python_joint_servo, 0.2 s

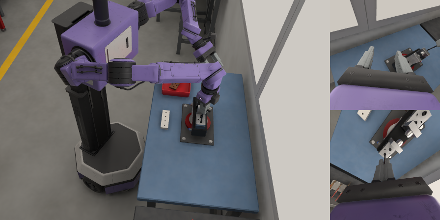R joints 120 8 56 66 -22 -94 86, 583 -43 1063, 0 1 -100, 23 97 1, 4. L joints 109 74 74 135 30 65 47, 532 204 1085, 80 -18 -58, -21 -98 0, 60. Torso joints 773. Base. Camera 761 -841 1980, -26 59 -76, 87 48 7
right.servo_j([2.088, 0.134, 0.971, 1.144, -0.384, -1.638, 1.501])
right.gripper.move(0.004)
left.servo_j([1.896, 1.289, 1.292, 2.355, 0.523, 1.131, 0.820])
left.gripper.move(0.060)
torso.move(0.773)
base.move(0.000, 0.000, 0.000)

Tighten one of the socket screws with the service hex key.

right.servo_j([2.157, 0.070, 0.828, 1.134, -0.253, -1.564, 2.026])
right.gripper.move(0.000)
left.servo_j([1.896, 1.288, 1.293, 2.353, 0.524, 1.129, 0.819])
